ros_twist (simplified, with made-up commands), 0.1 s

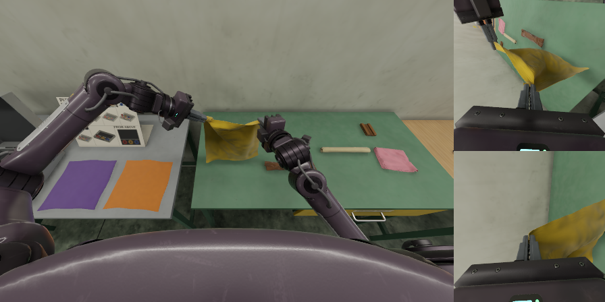R 524 -125 1242, 92 20 -35, -34 -4 -94, 2. L 537 89 1246, 29 -71 -64, -16 62 -76, 2. Base. Head 0 56. Camera 127 0 1642, 56 0 -83, 0 -100 0

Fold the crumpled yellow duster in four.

right_twist: {linear: {x: 0.006, y: -0.020, z: -0.001}, angular: {x: -0.04, y: -0.04, z: -0.01}}
right_gripper: {position: 0.000}
left_twist: {linear: {x: 0.002, y: 0.024, z: -0.004}, angular: {x: 0.02, y: 0.03, z: 0.03}}
left_gripper: {position: 0.001}
cmd_vel: {linear: {x: 0.000, y: 0.000}, angular: {z: 0.00}}
head: {pan: 0.00, tilt: 0.00}
